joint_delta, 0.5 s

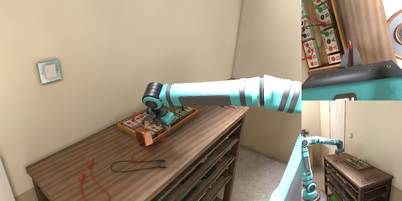R joints -32 -10 111 -29 81 -64, 532 165 98, 23 -42 -88, -96 -22 -14, 10. Base. Camera -187 695 632, 77 -48 -41, -54 -84 -1

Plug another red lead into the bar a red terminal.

R530465345545502479490 B500500500
